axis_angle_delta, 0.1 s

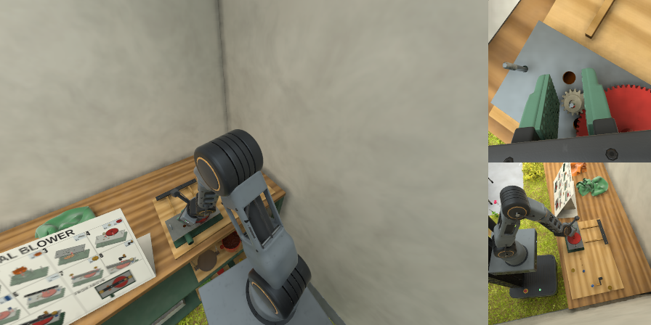R 452 170 95, 44 49 -75, 73 -69 -2, 25. Base. Camera 12 125 737, 64 -37 -67, -50 -87 0

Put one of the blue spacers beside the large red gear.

position: 0.0 -0.1 1.4; rotation: -0.16 -0.61 0.78 0.1
